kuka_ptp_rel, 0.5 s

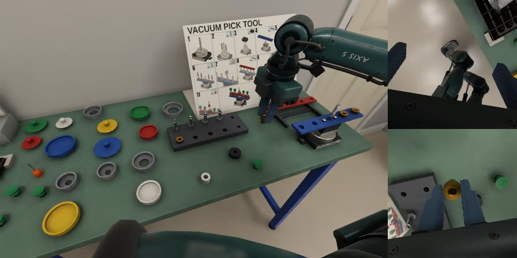R joints 87 69 -82 109 -89 95 -50, 422 -334 110, 0 1 -100, -100 -1 0, 21. L joints 90 106 -64 119 -77 112 -120, 252 479 217, 1 0 -100, 70 -71 0, 110. Torso joints 402. Base. Head -18 45. Camera 107 -25 452, 67 -22 -71, -31 -95 0

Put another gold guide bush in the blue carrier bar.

R: PTP_REL {A1 -0.41, A2 14.43, A3 3.02, A4 -3.78, A5 0.97, A6 2.26, A7 -18.10}
R: GRIP(0.0)
